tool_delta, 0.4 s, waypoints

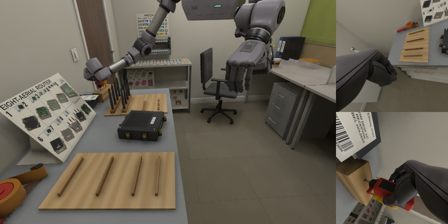R -502 345 1165, 13 52 84, -99 9 10, 39, tips 15 12 124, 22 67 125, 5 65 126, -12 63 122, -37 88 109. L 201 196 520, 0 100 0, 76 0 65, 0, tips 15 -41 124, 21 -51 125, 5 -50 125, -11 -51 122, -29 -52 110. Base. Camera 1366, -2 47 88, 100 3 0

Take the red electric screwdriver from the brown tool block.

R486498492500500500482t503540489i498478493m500488496r501494498l500497500 Lt501496499i500502499m500500499r499499500l500500500
